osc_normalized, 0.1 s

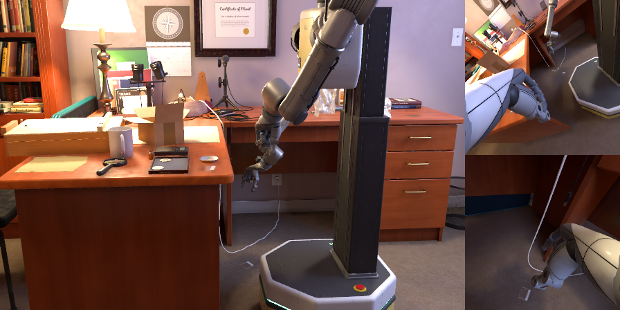R 281 -492 447, 29 17 -94, 50 -87 0, 42, tips 12 11 134, 16 92 136, 7 47 80, -11 43 71. L 300 329 831, 0 0 -100, -17 98 0, 0, tips 19 -44 120, 21 -55 120, 7 -48 68, -11 -46 60. Camera 516 1695 1186, -7 -97 -25, -100 7 0

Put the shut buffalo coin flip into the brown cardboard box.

[0.001, 0.000, -0.004, 0.000, 0.000, 0.000, 0.18, 0.000, 0.000, 0.000, 0.000, 0.000, 0.000, 0.000, 0.000, 0.000, 0.000, 0.000, 0.000, 0.001, 0.000, -0.006, 0.000, 0.000, 0.000, 1.00, -0.003, 0.020, 0.007, -0.003, -0.019, 0.010, 0.000, 0.000, 0.000, 0.000, 0.000, 0.000]
